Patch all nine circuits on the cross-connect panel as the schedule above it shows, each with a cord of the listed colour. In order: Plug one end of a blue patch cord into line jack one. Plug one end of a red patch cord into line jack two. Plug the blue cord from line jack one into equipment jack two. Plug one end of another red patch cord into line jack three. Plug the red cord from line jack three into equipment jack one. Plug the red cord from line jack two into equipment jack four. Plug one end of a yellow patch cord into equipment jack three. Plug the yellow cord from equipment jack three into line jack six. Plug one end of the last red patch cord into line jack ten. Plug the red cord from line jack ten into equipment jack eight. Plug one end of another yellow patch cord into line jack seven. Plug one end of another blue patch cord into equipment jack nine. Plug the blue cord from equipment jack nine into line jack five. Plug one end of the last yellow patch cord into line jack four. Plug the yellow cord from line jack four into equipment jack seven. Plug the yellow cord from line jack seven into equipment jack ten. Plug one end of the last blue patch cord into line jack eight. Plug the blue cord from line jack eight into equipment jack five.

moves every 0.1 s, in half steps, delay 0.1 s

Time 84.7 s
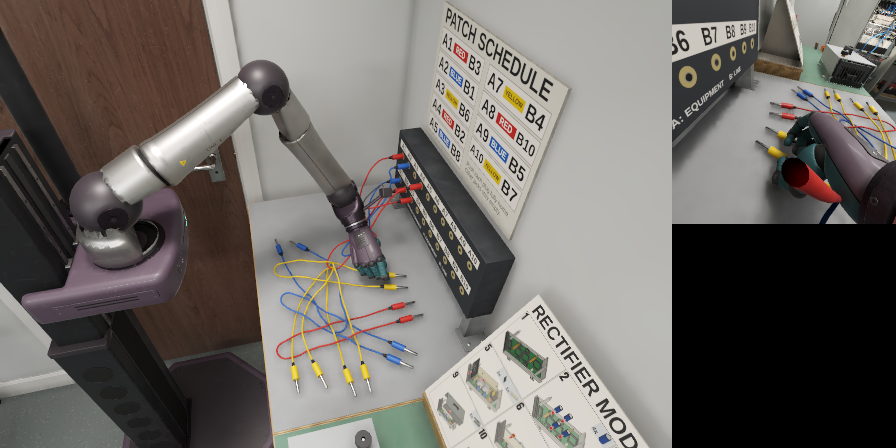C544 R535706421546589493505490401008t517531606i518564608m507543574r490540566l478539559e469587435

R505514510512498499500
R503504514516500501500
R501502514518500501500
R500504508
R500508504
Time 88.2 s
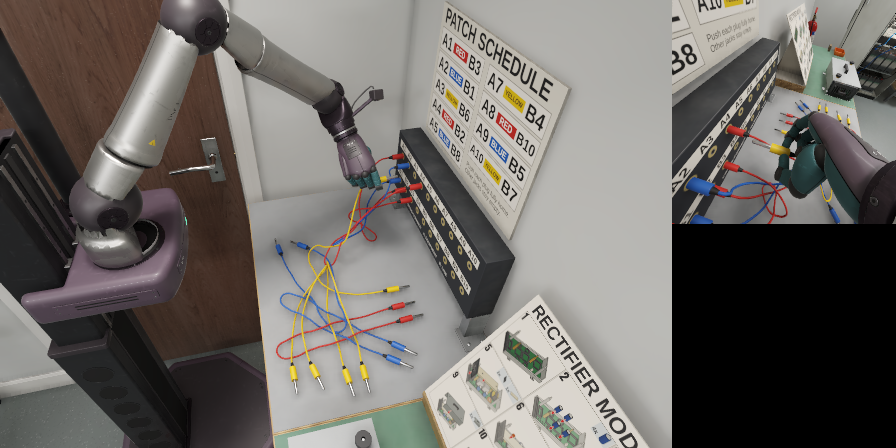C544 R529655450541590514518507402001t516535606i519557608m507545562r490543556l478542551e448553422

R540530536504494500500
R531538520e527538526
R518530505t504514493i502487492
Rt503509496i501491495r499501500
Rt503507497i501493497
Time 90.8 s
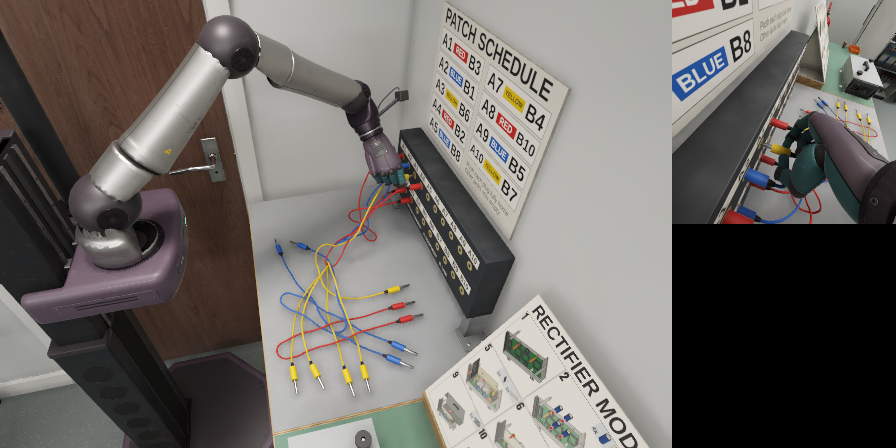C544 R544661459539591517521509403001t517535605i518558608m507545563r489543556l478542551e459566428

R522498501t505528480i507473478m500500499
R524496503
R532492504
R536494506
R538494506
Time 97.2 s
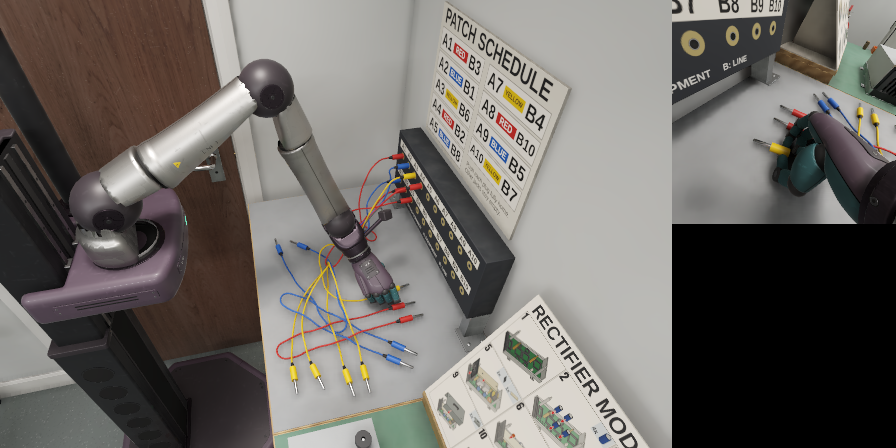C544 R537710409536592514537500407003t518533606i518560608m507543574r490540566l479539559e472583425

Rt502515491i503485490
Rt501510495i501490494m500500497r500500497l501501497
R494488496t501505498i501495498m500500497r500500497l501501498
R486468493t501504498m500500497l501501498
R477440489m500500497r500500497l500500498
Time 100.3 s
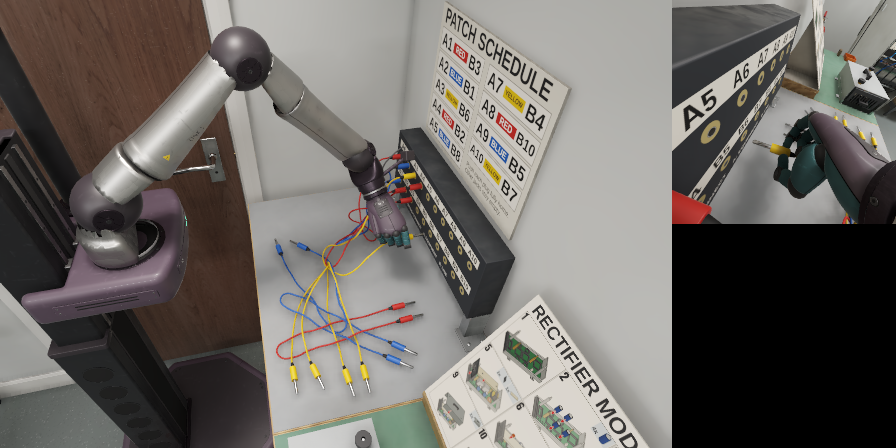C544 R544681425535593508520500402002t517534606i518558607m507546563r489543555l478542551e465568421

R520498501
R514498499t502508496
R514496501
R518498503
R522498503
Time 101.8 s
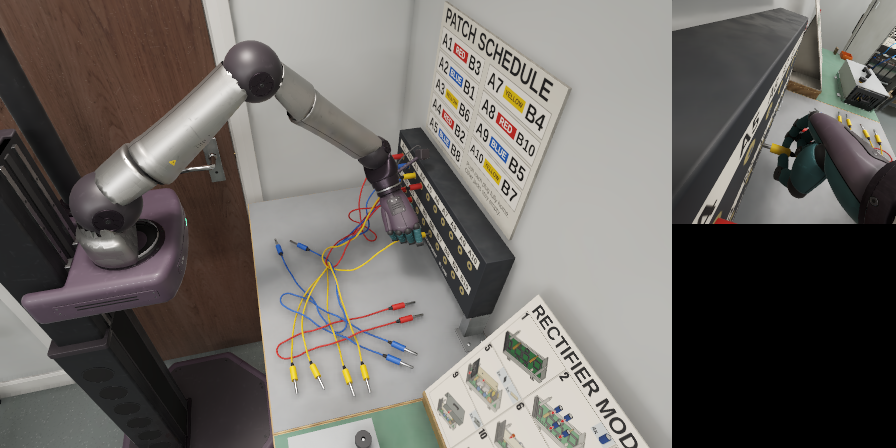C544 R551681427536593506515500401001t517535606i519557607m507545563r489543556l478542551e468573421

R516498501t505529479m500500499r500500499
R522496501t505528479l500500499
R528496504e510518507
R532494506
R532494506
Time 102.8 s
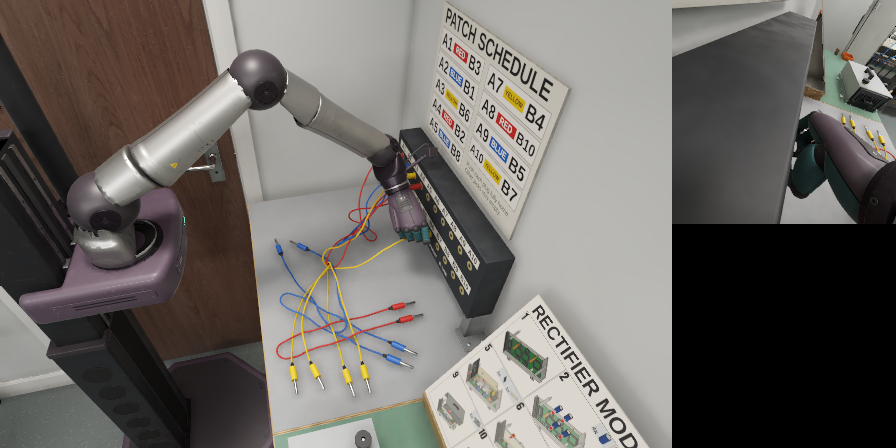C544 R556681428536593505514500401000t513537605i518558608m507545562r490543556l478541551e471578422

R496500494503498482500
R494500494503498484500
hold
hold
hold
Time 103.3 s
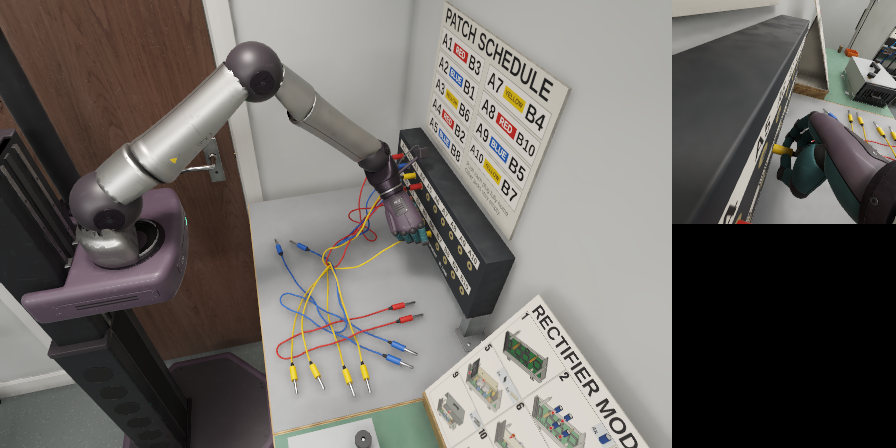C544 R556681428546589507515500401000t514537605i518558608m507545562r490543556l478541551e468575425

hold
R498496496t505521486i505478485
Rt502508496i502491496
R500494498t500499500i500501500
R496494498t500497500i499503500
R480488495t500495500i499505499
R461480490t502494501i499505499m500499505r500498504l500499503
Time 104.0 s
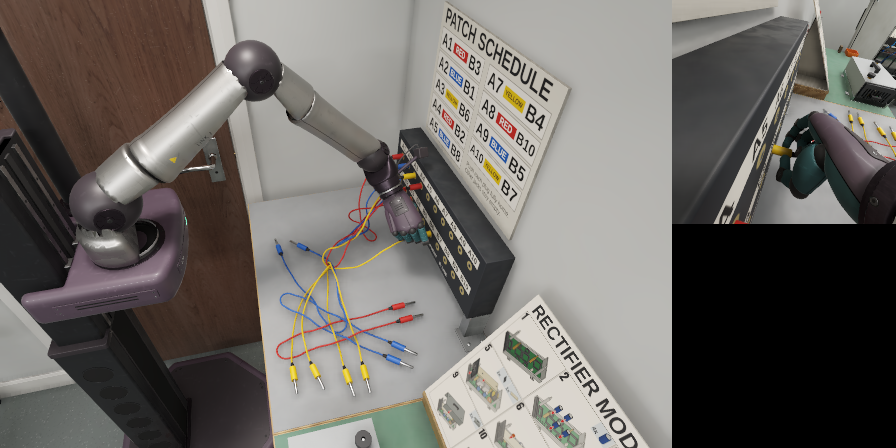C544 R556680428546588507515500401003t514534606i518560609m507545562r490543556l478541551e468574424

R443472483t503497500i500503499m500499506r500499503
R439470474500498500500i500501500m500500506r500498507l501498506
R442476457502494502500m499500506r500499504l501499503
R452488437504488504500t501501500m499500506r500500504
R461508410508480506500r500500502l500500502e480460461
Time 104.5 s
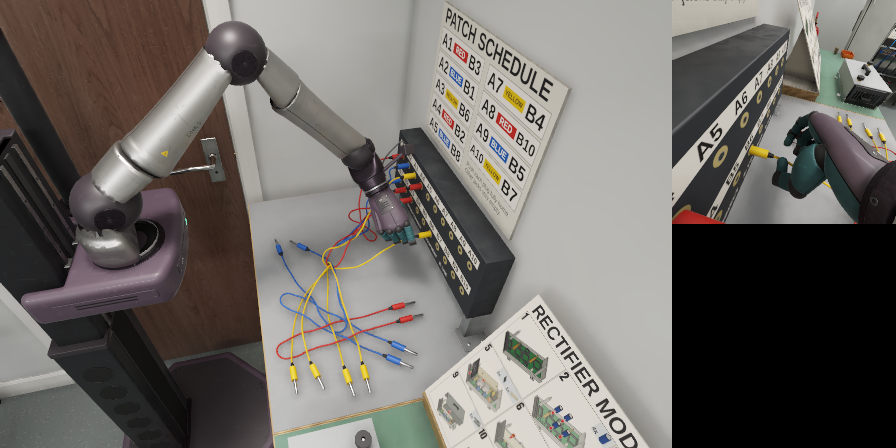C544 R546676424546588508516501401009t517530606i518564608m507544570r490541562l478539556e462565423

R467528386510474509500m500500502r500500502
R472546370512468509500r500500502
R476558364511466511500r500500502l501500502
R479564373509466513500r500499501
R481566385509468513500r500499501e541526424
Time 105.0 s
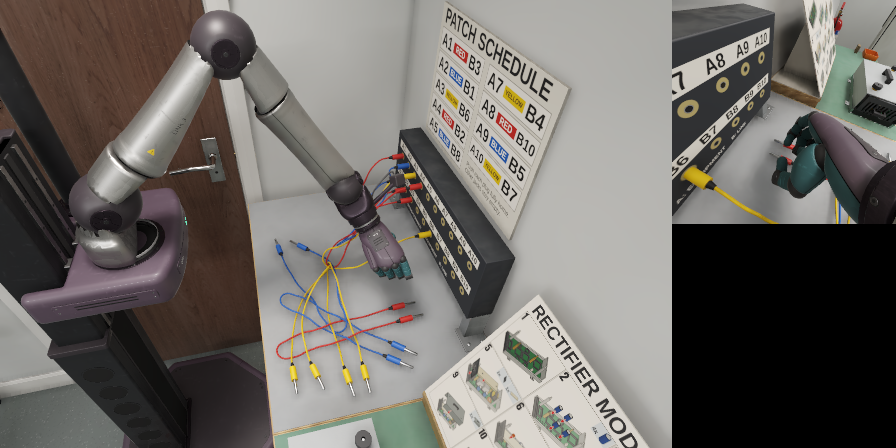C544 R540682402539590522534508406008t518530606i518564608m506543574r490541565l478539558e461560414

R483566409507474510500e544530400
R492564431506480508500e543532388
R500560464504486506500e539538418
R509554488e533540450
R506538502e523532479
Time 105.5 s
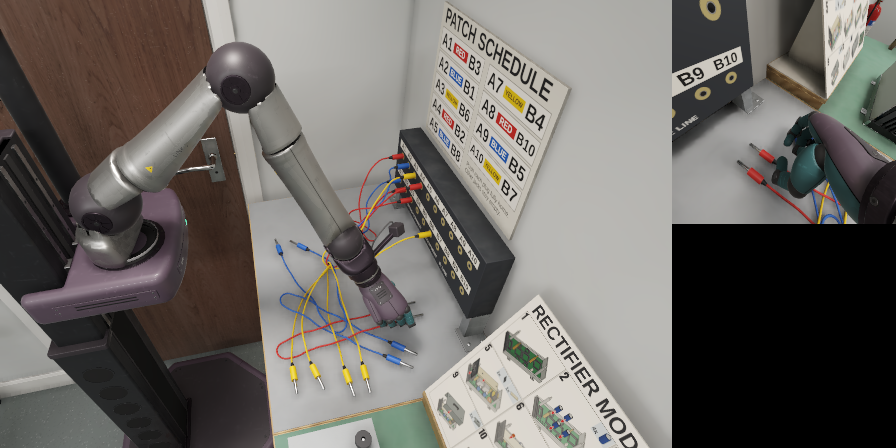C544 R538696384527591532549515414008t518531606i518564608m506543574r490540566l479539559e469566396

Re512518493
hold
hold
hold
R504510504
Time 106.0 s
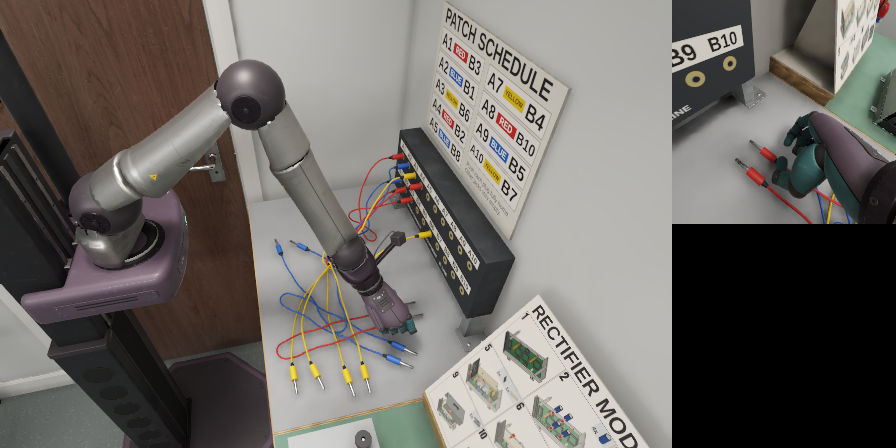C544 R539700384526591533550516415008t518531606i518564608m506543574r490540566l479539559e472570393

R509522511
R513532515
R513534517
R509532513
R506528508
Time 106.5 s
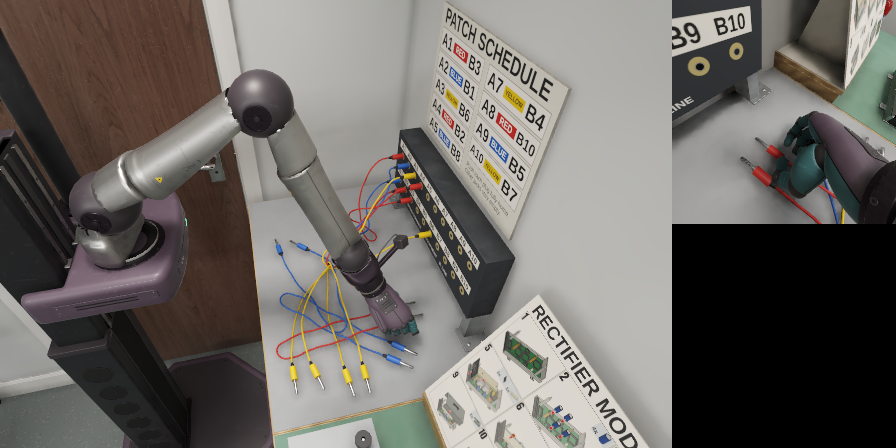C544 R541706387526591533550516415008t518531606i518564608m506543574r490540566l479539559e475574395

R502522504
R500518500
hold
R498504500
hold
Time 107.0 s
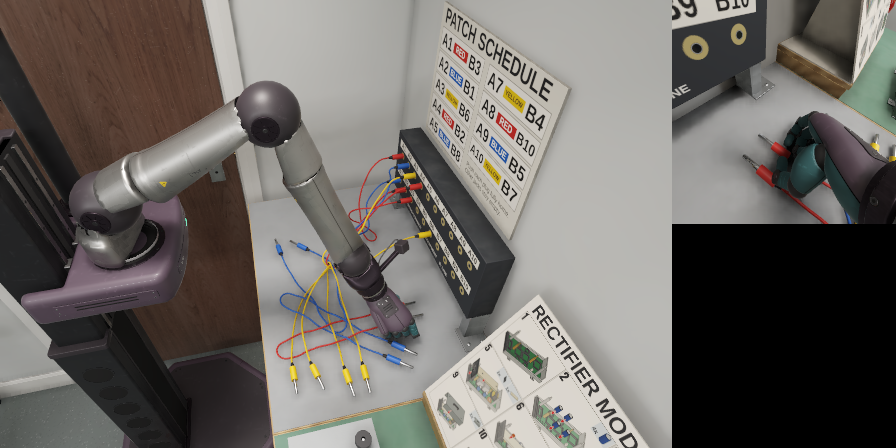C544 R542710388526591532550516415008t518531606i518564608m506543574r490540566l479539559e477579394

hold
hold
Rt500504500i500495500
hold
Rt500504500i501495500
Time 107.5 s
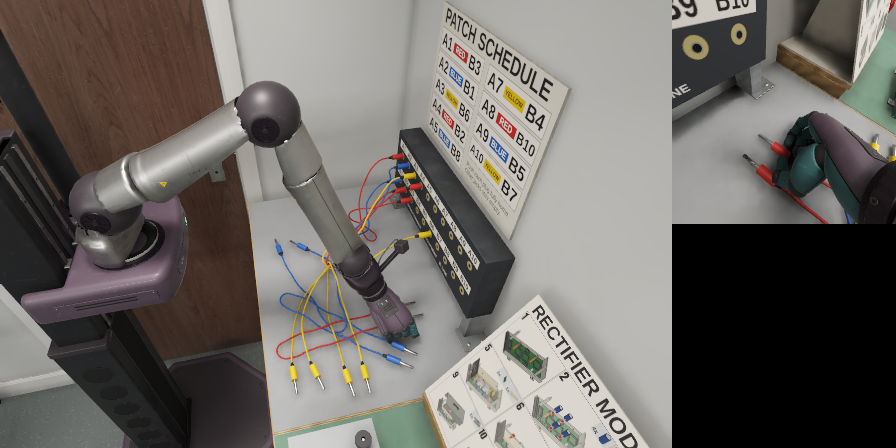C544 R542710388526591532550516415006t518532606i518562608m506543574r490540566l479539559e477579394

Ri501495500
Rt500500499i501497498
Rt501507496i502492495m500500498r500500497l500500498
Rt501514492i502487491m500500497
Rt502515492i502487492m500500497r500500497l501500497
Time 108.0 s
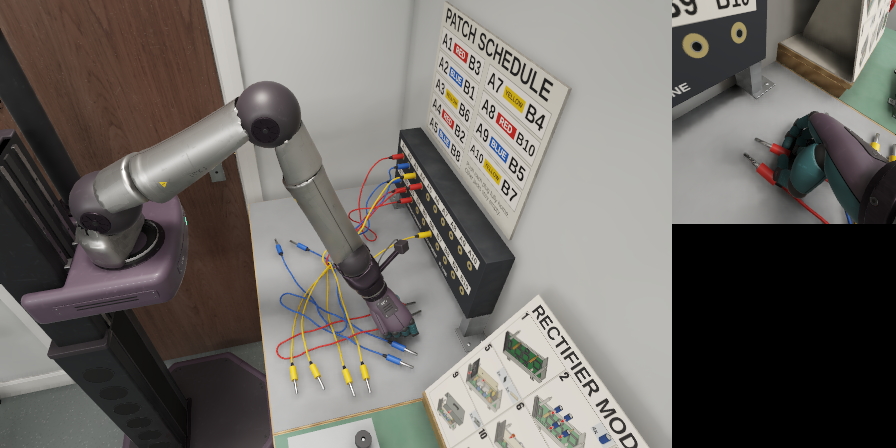C544 R541710388526591533550516415002t518534606i520558607m506543573r490540565l479539558e477579394

R498496498t502516491i500485491m500500497r500500497
R492478492i498485491m500500497r500500497l501501498
R485454483m500500497r500500497l500500498
R476424473m500500497r500500497l500500498
R470402464
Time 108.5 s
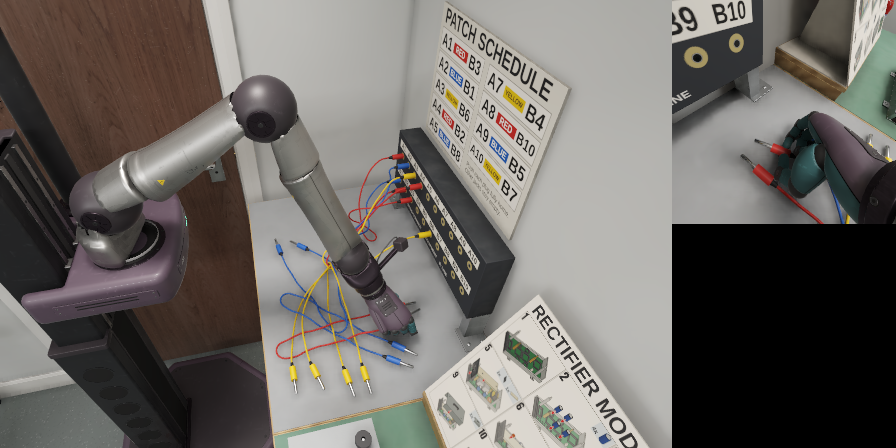C544 R540706386526591532550516415001t517535605i518558608m506544568r490540560l479540555e476576394

R472396464t503514493i503486492m500500497r500501497l500501498
R478402471498502496500t503509496i502490495m500500497l500501498
R485424481501508490500t503507497i502492496l500501498
R493446488501514484500m500501498r500501499
R501464490504522472500l500501499
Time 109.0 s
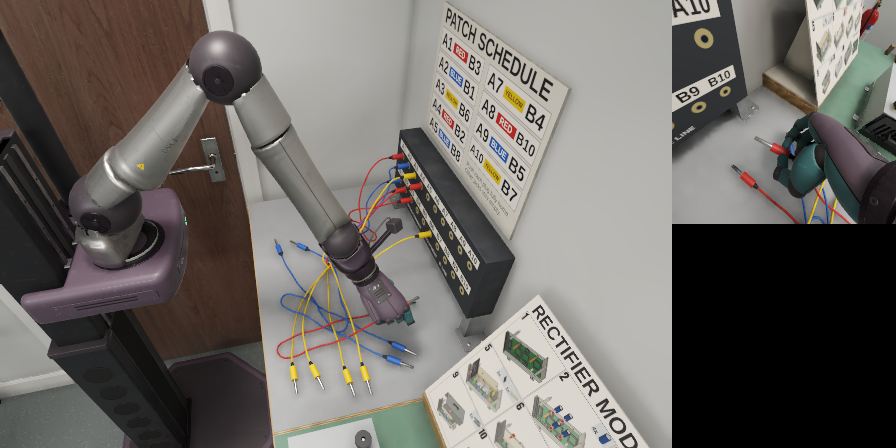C544 R536687381530590532549514414001t518535606i519558608m506544564r490541557l478541552e465561395

R508476494506526464500t501508496i501492495m500501499r499501499
R514480499497528476500
R518484501488528495500t501509496i501491495r499501499e507506549
R524484505481524515500t501511495i501490494r500502499e506506566
R526488508481522525500t502512494i502488493e509510545
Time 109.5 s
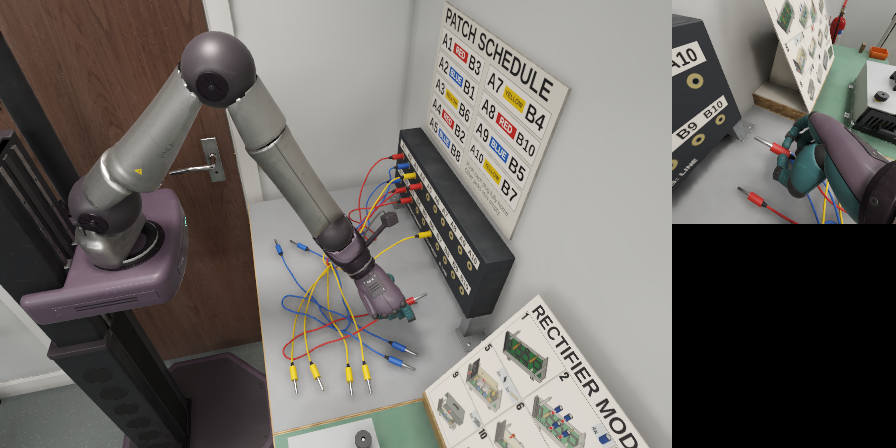C544 R539682379547585522533506406002t518535606i519558608m506545562r490542556l478542551e463559390

R534490508484516527500t502514492i503487492r500501500
R543494511489514521500t502516491i503485491
R553496513493510516500t502516490i503485490
R557498513
R547498511
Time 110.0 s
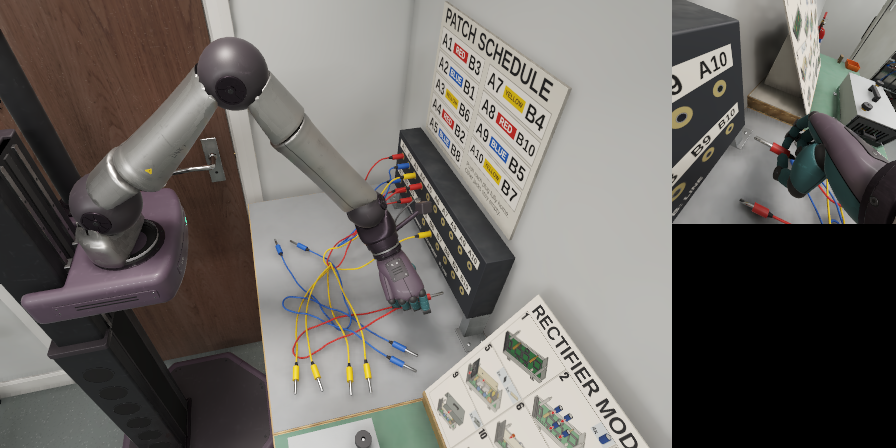C544 R548681381536593509522500403002t518535606i519558608m506545562r490543556l478542551e467563395

hold
R510498501
hold
hold
hold
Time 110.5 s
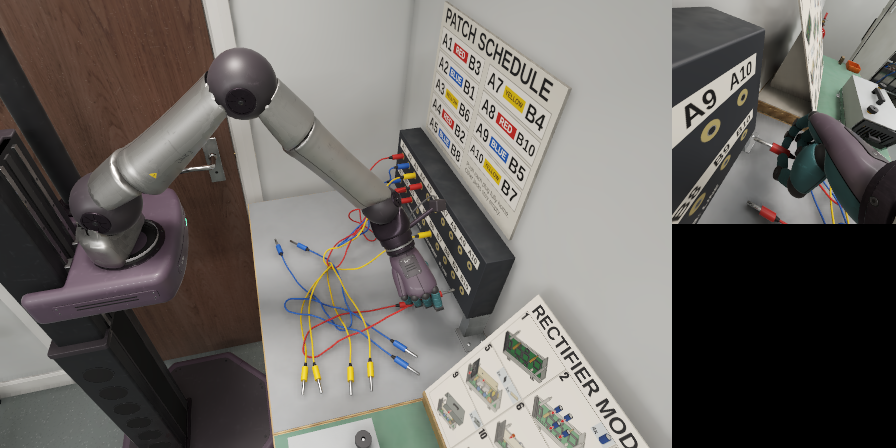C544 R553681382535593508522500402002t518535606i520558608m506545562r490543556l478542551e469566394

hold
hold
R504498500498502504500
R510498501497502510500
R516500503497502516500
R516500503497502518500
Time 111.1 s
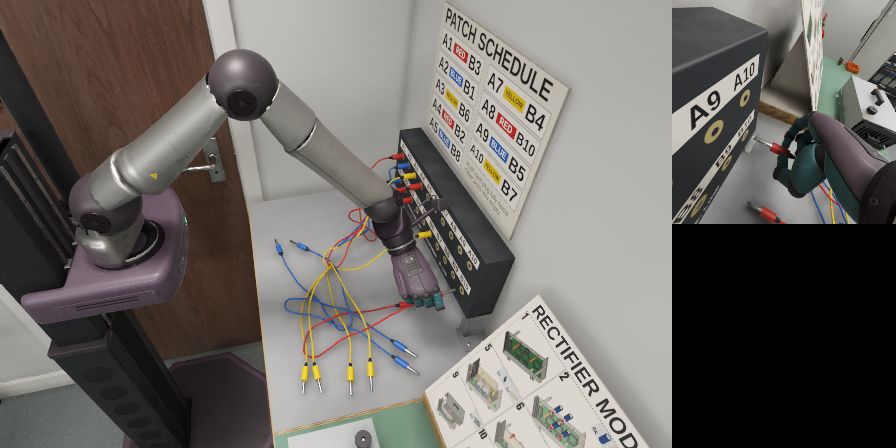C544 R554681382533594507521500402001t518535606i520558608m506545562r490543556l478542551e470567394

R514500503
R512498501
R510498501
R510496503
R508498502
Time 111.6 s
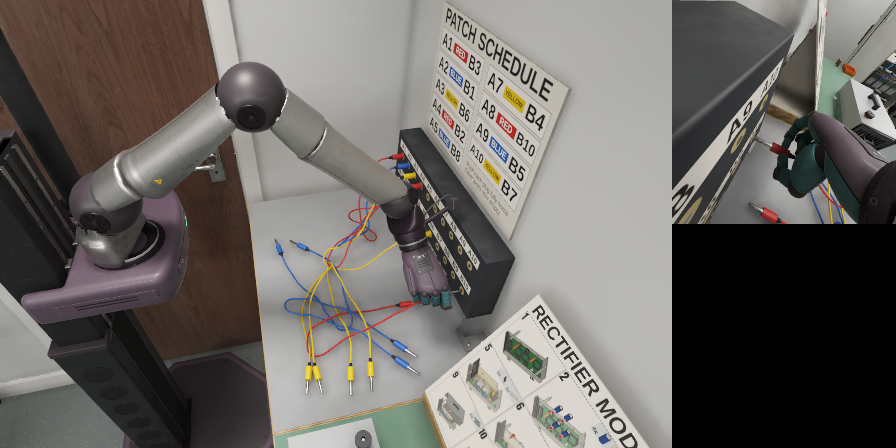C544 R557681383526596505520500402001t518535606i520558608m506545562r490543556l478542551e472571392

R506496500
R506496500500500496500
R506494500500500494500
R510494503500500494500
R512494503
